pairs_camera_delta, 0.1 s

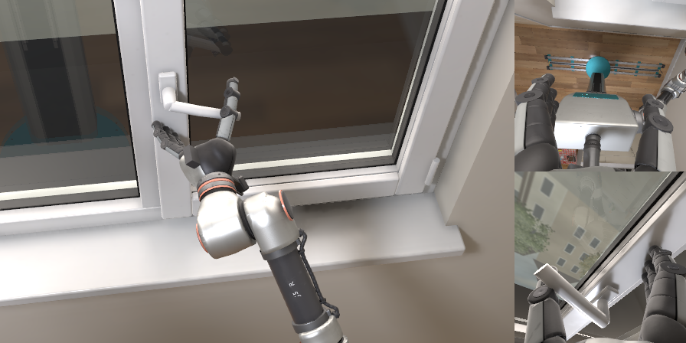R -98 -101 1327, -21 -81 55, -77 49 42, 126, tips 0 -77 145, 23 77 145, 0 75 146, -23 74 146. L -408 40 888, -4 58 81, 99 -9 12, 126, tips 0 76 145, 23 -74 147, 0 -74 147, -23 -74 147. Camera 2381, 4 -58 -81

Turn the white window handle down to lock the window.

R: position x=+0 y=-1 z=+0 rotation rx=+2.1 ry=+1.7 rz=+0.1 thumb thumb_x=+0 thumb_y=+0 thumb_z=+0 index index_x=+0 index_y=-8 index_z=+3 middle middle_x=+0 middle_y=-4 middle_z=+2 ring ring_x=+0 ring_y=-1 ring_z=+1 | L: position x=-2 y=-3 z=+4 rotation rx=-0.2 ry=+0.1 rz=+0.0
